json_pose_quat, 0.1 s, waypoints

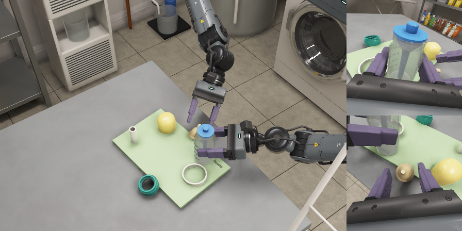R 466 -69 853, 68 44 -58, 66 -70 25, 56. L 522 18 882, 75 -64 -17, -65 -76 0, 62. Camera 1011 632 1891, -36 -56 -75, -83 56 -3
{"right": {"position": [0.466, -0.069, 0.853], "rotation": [0.058, -0.804, -0.380, -0.453], "gripper": 0.056}, "left": {"position": [0.522, 0.018, 0.882], "rotation": [0.222, 0.718, -0.267, 0.603], "gripper": 0.062}}

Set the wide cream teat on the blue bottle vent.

{"right": {"position": [0.477, -0.063, 0.839], "rotation": [0.059, -0.803, -0.383, -0.453], "gripper": 0.055}, "left": {"position": [0.521, 0.017, 0.882], "rotation": [0.221, 0.719, -0.268, 0.602], "gripper": 0.052}}
